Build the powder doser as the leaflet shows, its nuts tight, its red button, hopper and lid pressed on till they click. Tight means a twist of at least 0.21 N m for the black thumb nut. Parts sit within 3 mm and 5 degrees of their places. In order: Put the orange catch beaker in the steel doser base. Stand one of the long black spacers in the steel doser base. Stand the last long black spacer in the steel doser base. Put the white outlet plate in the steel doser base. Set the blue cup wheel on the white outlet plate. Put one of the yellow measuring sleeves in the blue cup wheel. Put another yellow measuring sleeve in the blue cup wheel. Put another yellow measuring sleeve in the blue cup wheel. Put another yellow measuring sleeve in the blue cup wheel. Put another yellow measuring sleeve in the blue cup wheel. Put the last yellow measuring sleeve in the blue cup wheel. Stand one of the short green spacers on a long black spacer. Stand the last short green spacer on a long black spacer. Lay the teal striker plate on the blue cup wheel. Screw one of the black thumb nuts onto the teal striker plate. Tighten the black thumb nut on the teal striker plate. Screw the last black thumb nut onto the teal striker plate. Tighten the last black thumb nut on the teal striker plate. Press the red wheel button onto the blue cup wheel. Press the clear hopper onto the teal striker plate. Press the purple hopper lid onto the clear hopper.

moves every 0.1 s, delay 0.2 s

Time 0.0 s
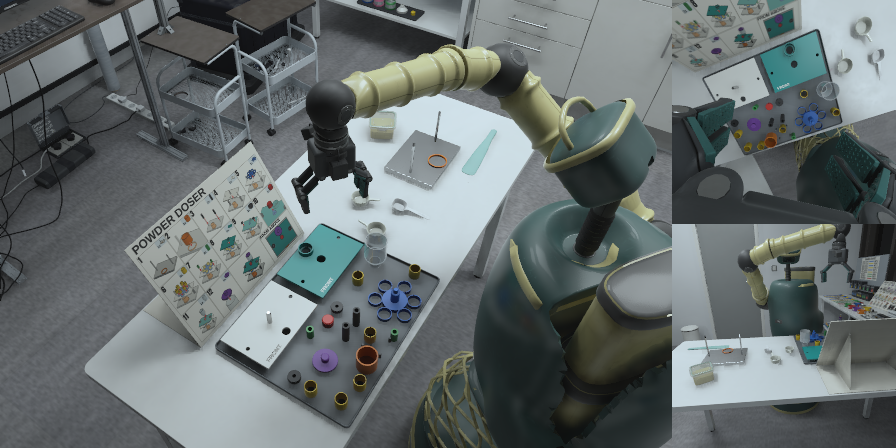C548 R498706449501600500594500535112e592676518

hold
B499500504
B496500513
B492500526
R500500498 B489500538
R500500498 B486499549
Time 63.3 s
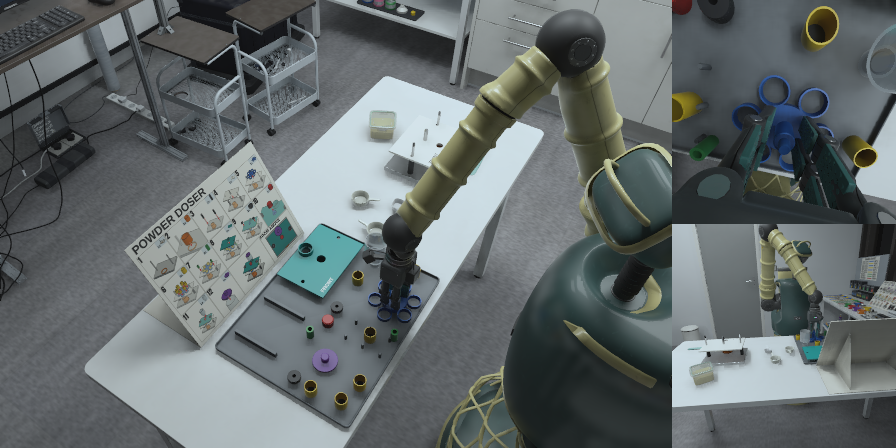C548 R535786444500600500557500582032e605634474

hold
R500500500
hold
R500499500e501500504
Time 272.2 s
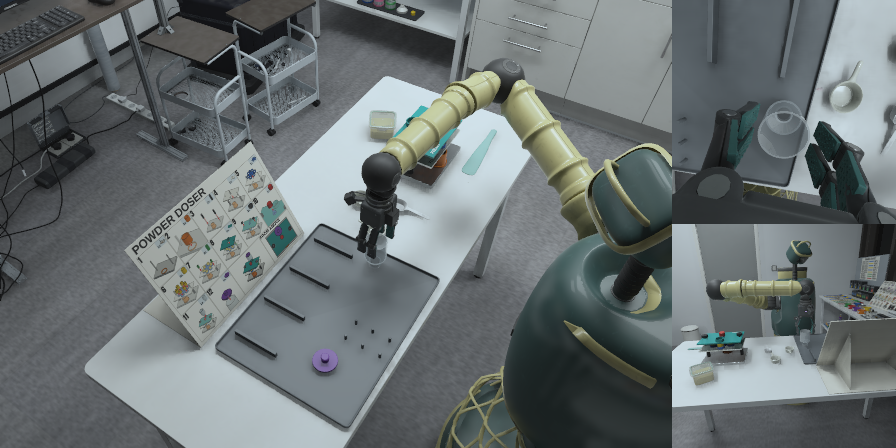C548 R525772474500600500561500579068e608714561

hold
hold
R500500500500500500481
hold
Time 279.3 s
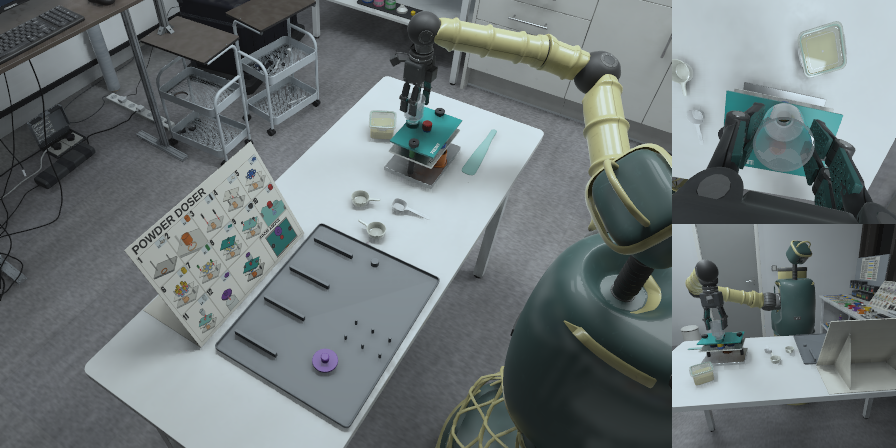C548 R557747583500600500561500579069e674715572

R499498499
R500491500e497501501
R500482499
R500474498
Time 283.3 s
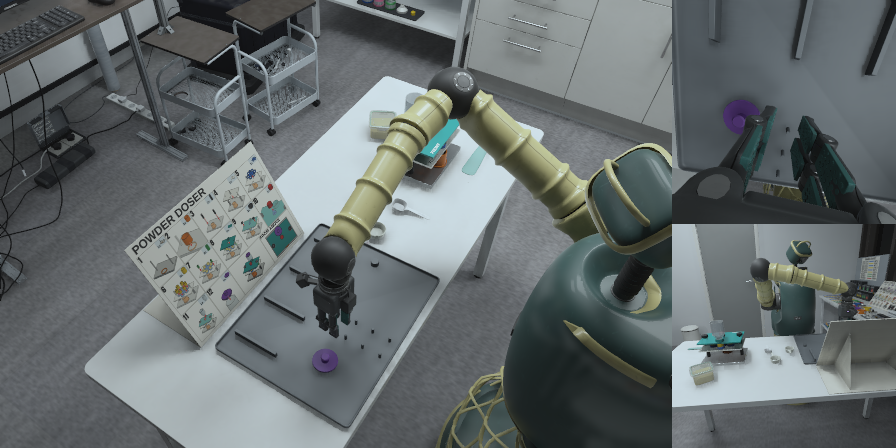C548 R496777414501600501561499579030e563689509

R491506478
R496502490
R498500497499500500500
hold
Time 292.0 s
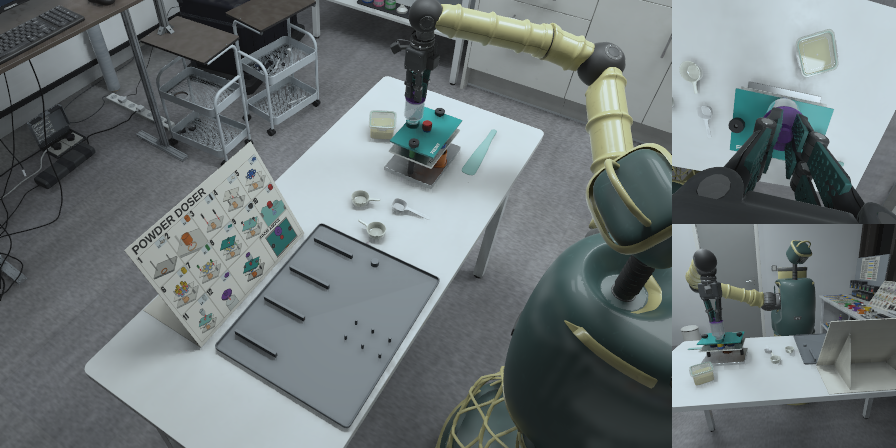C548 R556737583500600500561500579015e673707570

hold
R499509499
R499505499
R500503499
R500501499500500500515
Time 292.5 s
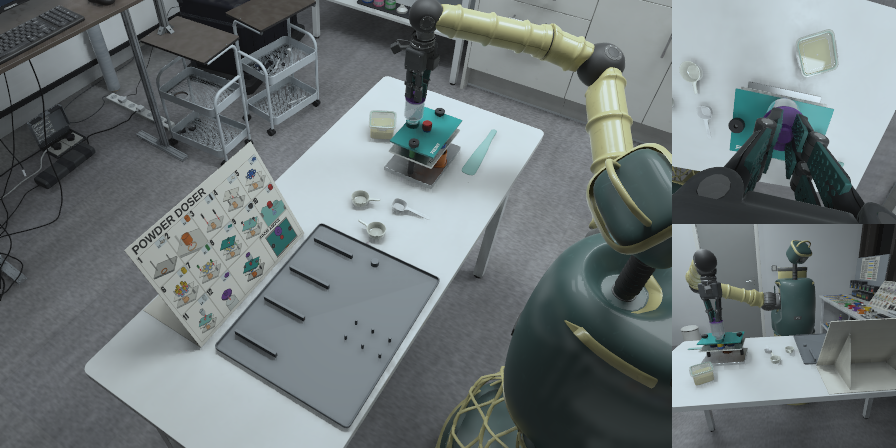C548 R556737583500600500561500579015e673707570

hold
hold
hold
R500500500
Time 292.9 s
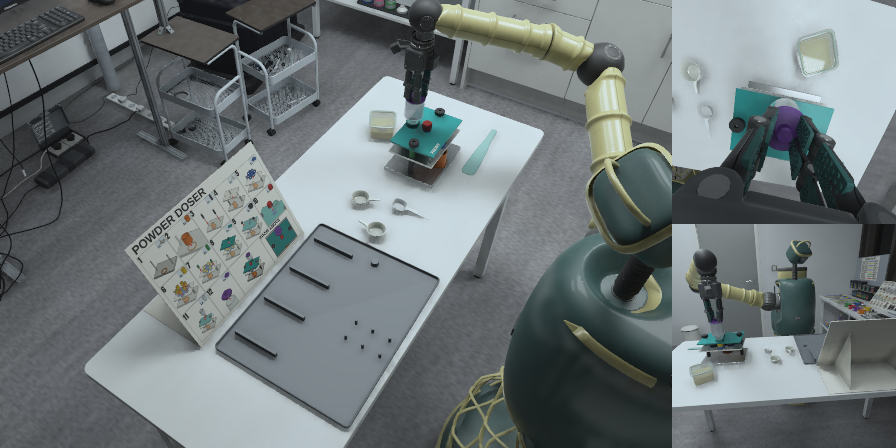C548 R556737583500600500561500579030e673707570

R500492500
R500480499
R501466494
R503459488500500500540e500468487
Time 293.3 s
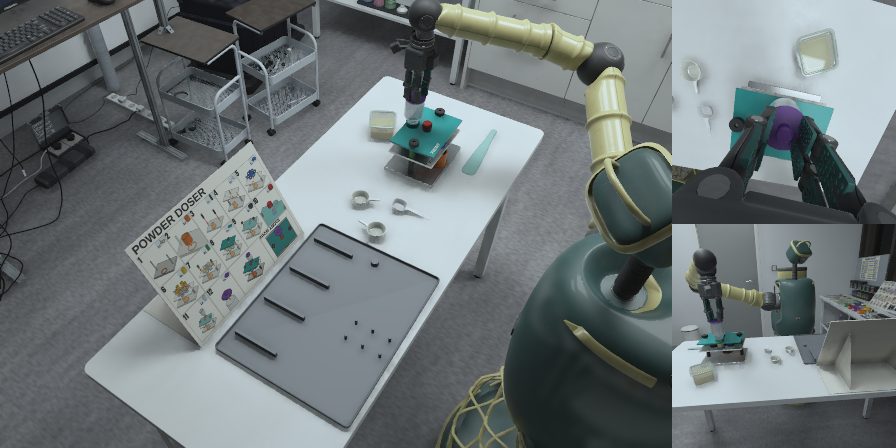C548 R557734583500600500561500579030e672705569

R509464477500500500540e509461482
R514472466500500500540e515474486
R518483459500500499540e517490493
R518492458500500499540e517498497
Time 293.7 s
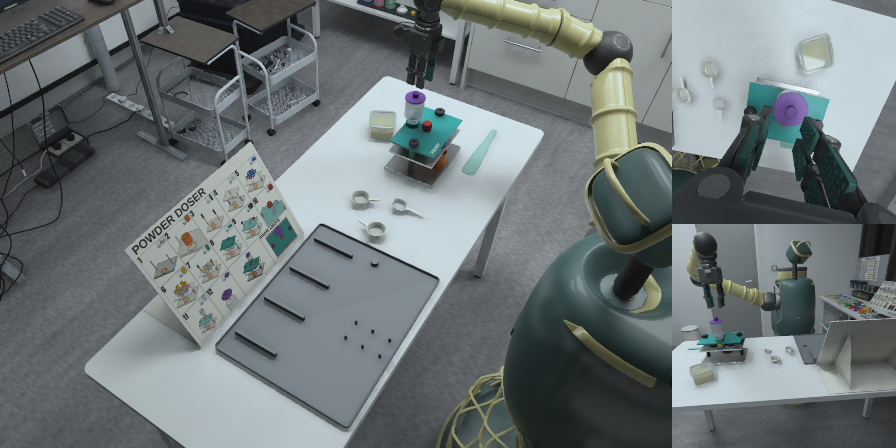C548 R559719576500600500561500579056e676693563

R514496465500500500527
R510497475
R505499487
R501500496
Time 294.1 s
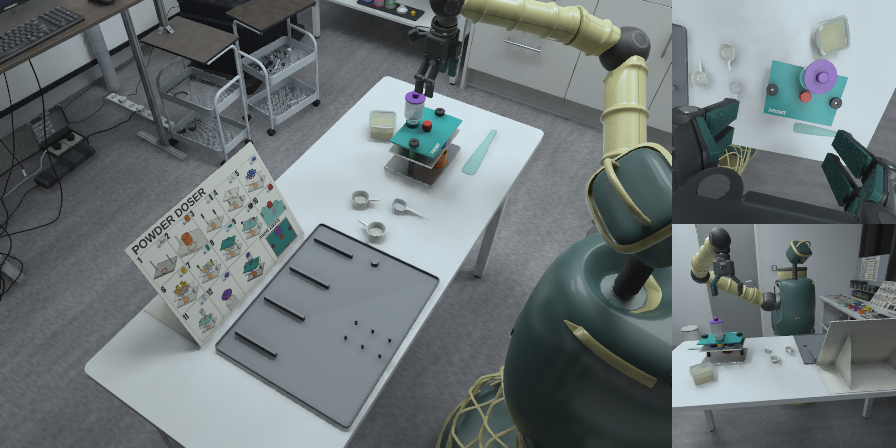C548 R566715559500600501561499579112e682692562

hold
hold
hold
hold
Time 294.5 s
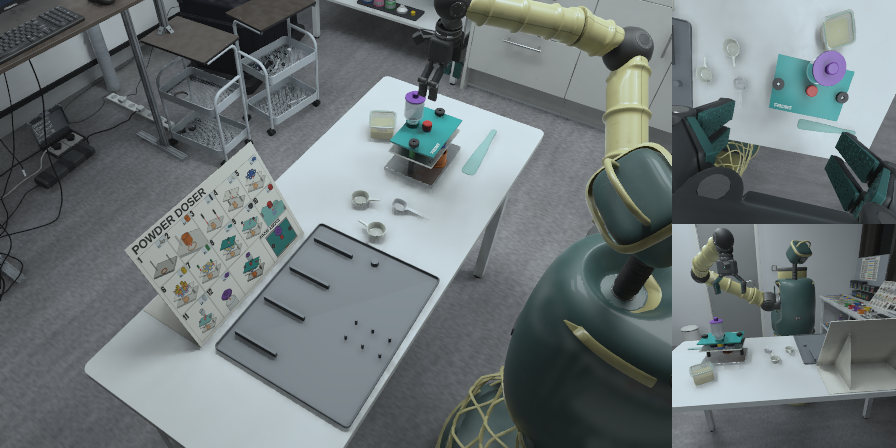C548 R567715558500600500561500579112e682692562

hold
hold
hold
hold
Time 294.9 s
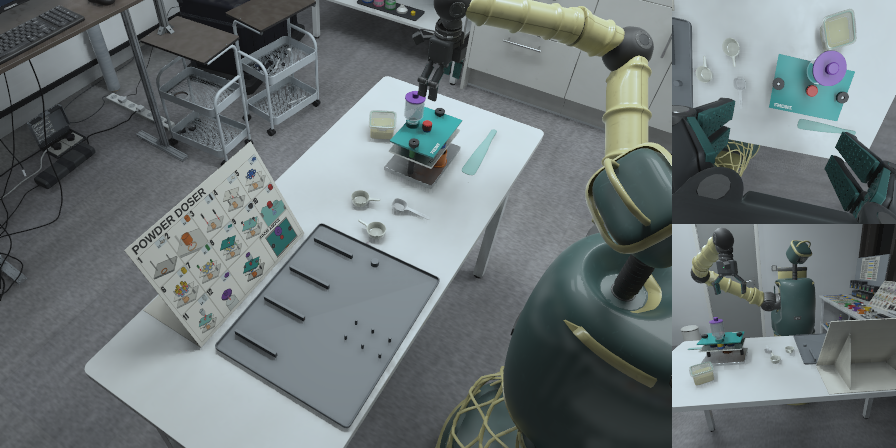C548 R567715558500600500561500579112e682692562

hold
hold
hold
hold
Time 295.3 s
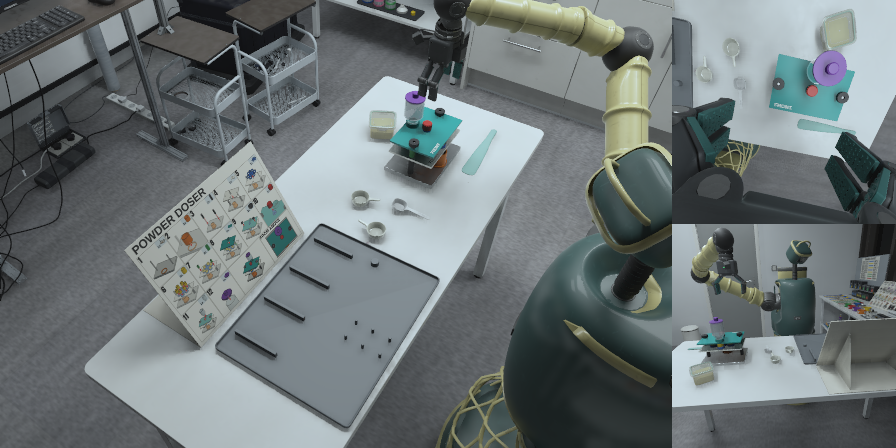C548 R567715558500600500561500579112e682692562

done
